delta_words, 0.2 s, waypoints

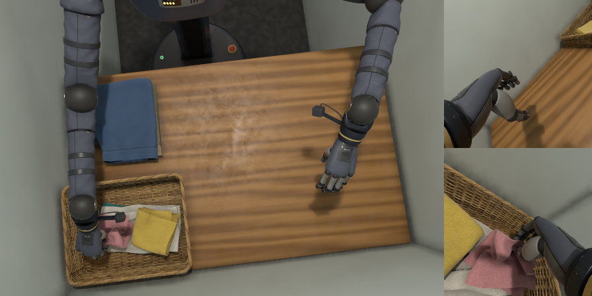R -383 1080 -210, -2 99 -15, -10 -15 -98, 8, tips 11 38 123, 21 59 125, 4 62 126, -13 57 122, -28 57 109. L 292 930 18, -8 95 -30, 25 31 92, 69, tips 15 -5 124, 21 -89 125, 4 -89 125, -13 -89 122, -28 -91 109. Base. Camera 1169, 0 100 10, 100 0 0

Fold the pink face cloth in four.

R up 3 away 1 tipaway 0 close 8t506513495i499492497m500495498r500498499 L right 0 open 1t500500500i500500500m500500500r500500500l500500500 B500500500
